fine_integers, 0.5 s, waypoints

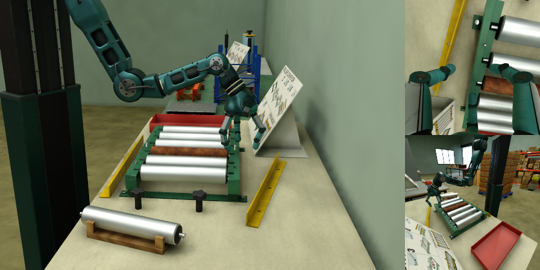R 506 226 130, 3 2 -100, -99 -17 -3, 75, tips 0 -46 153, 40 23 152, -39 23 152. Base. Camera 1078 -813 551, -53 78 -32, 82 57 1
50614,22605,13049,-23724,20051,-136,7484,0,-4594,15288,3957,2284,15236,-3943,2277,15239,0,0,0

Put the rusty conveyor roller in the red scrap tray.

40129,19296,15786,-22545,21496,786,7544,0,-4612,15289,3911,2234,15233,-3921,2240,15234,-5,2,4
